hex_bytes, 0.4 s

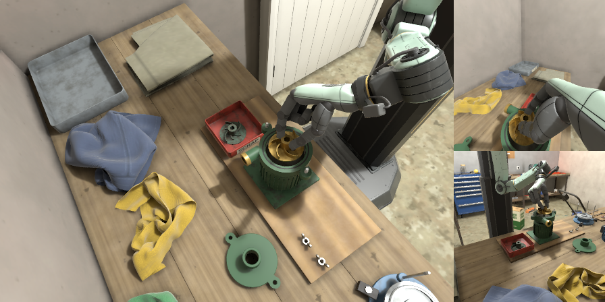R 92 556 330, -43 84 -34, -66 -4 75, 7, tips 24 37 148, 24 73 150, 8 54 76, -14 52 68. Camera 756, -7 88 47, 100 8 0

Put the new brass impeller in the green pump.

7CC7FA8337757DA8AFFFF800800800800800800800800800800800800
